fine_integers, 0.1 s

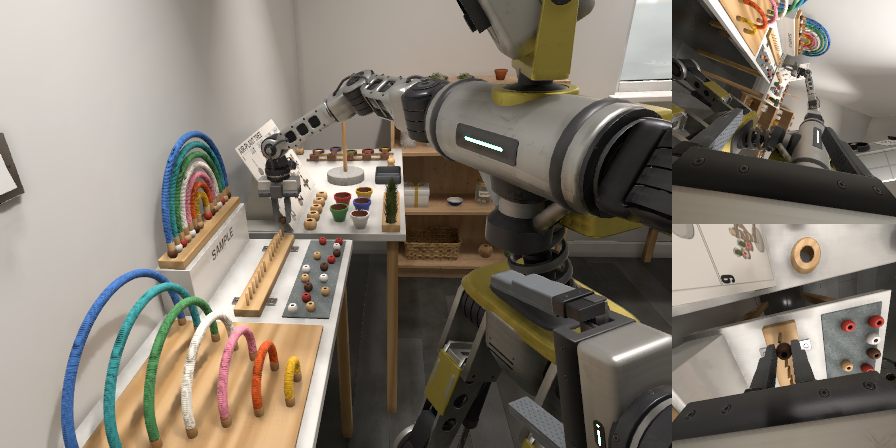R 228 -687 82, 0 0 -100, -88 47 0, 20. L 249 233 329, -9 -96 -25, 6 -26 96, 110. Base. Camera 488 456 587, -31 -85 -42, -93 37 -5
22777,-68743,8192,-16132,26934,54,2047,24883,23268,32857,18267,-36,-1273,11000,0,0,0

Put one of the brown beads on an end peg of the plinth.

23175,-69333,7808,-16136,26955,-36,1452,24863,23273,32857,18274,-19,-1294,11000,-22,4,-2
